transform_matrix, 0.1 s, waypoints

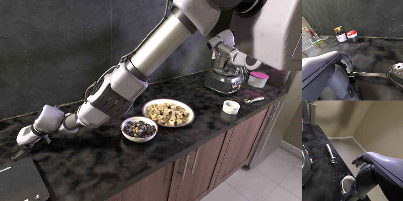R 557 -268 199, 9 1 -100, -62 -78 -6, 96, tips 15 -12 123, 26 105 124, 5 106 125, -16 106 122, -40 102 103. L 320 738 -1, 30 -5 -95, -14 -99 0, 25, tips 15 -19 109, 24 -75 109, 5 -43 73, -11 -40 66, -27 -37 59. Base. Camera -398 456 593, 85 -22 -48, -21 -97 8
right matrix: 0.775 -0.625 0.091 0.557 -0.628 -0.778 0.009 -0.268 0.066 -0.064 -0.996 0.199; gripper: 0.096; thumb: 0.015 -0.012 0.123; index: 0.026 0.105 0.124; middle: 0.005 0.106 0.125; ring: -0.016 0.106 0.122; little: -0.040 0.102 0.103
left matrix: 0.943 -0.142 0.300 0.320 -0.134 -0.990 -0.047 0.738 0.303 0.004 -0.953 -0.001; gripper: 0.025; thumb: 0.015 -0.019 0.109; index: 0.024 -0.075 0.109; middle: 0.005 -0.043 0.073; ring: -0.011 -0.040 0.066; little: -0.027 -0.037 0.059
base: 0.000 0.000 0.000

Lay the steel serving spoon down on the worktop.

left matrix: 0.943 -0.141 0.300 0.320 -0.134 -0.990 -0.047 0.738 0.304 0.004 -0.953 -0.001; gripper: 0.028; thumb: 0.015 -0.017 0.109; index: 0.024 -0.076 0.109; middle: 0.005 -0.043 0.075; ring: -0.012 -0.040 0.066; little: -0.027 -0.038 0.059
base: 0.000 0.000 0.001
